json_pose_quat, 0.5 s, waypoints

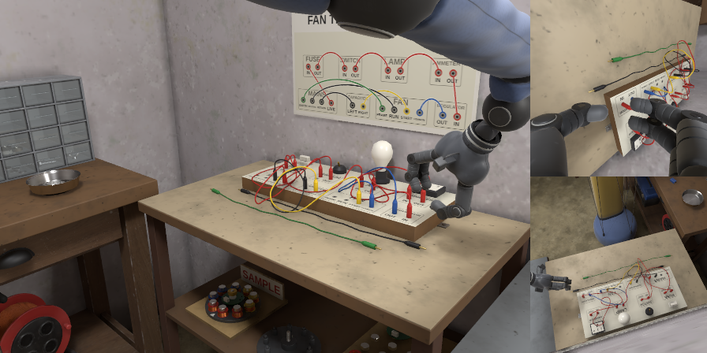R 834 -616 125, 24 55 -80, 32 74 59, 30, tips 0 -27 159, 15 26 160, -15 26 160. Base. Camera -94 -909 496, 75 58 -32, 60 -80 -4
{"arm": {"position": [0.834, -0.616, 0.125], "rotation": [0.065, 0.191, 0.930, 0.306], "gripper": 0.030, "thumb": [0.000, -0.027, 0.159], "index": [0.015, 0.026, 0.160], "middle": [-0.015, 0.026, 0.160]}, "base": [0.000, 0.000, 0.000]}

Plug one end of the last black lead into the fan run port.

{"arm": {"position": [0.850, -0.617, 0.081], "rotation": [0.018, 0.002, 0.998, 0.055], "thumb": [0.000, -0.026, 0.159]}, "base": [0.000, 0.000, -0.001]}
